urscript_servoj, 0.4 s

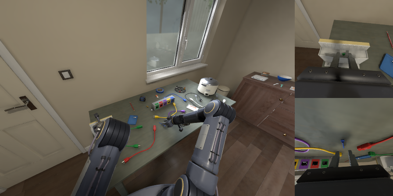R joints 41 46 8 92 56 24 57, 566 -373 49, 61 35 -71, -50 86 0, 28. L joints -48 72 -60 95 140 10 83, 658 144 125, 75 16 -65, 20 -98 0, 26. Torso joints 523. Base. Camera 56 -31 772, 76 -27 -60, -33 -94 0
servoj([0.7185, 0.8041, 0.1441, 1.6036, 0.9850, 0.4197, 0.9936]) # right
rq_move(190) # right
servoj([-0.8391, 1.2546, -1.0390, 1.6570, 2.4366, 0.1680, 1.4458]) # left
rq_move(194) # left
set_torso([0.523])
set_base([0.000, 0.000, 0.0000])

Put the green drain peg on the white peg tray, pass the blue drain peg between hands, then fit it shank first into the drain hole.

servoj([0.7173, 0.8061, 0.1464, 1.6045, 0.9872, 0.4153, 0.9921]) # right
servoj([-0.8363, 1.2578, -1.0408, 1.6563, 2.4381, 0.1722, 1.4454]) # left
set_base([0.000, 0.000, -0.0001])
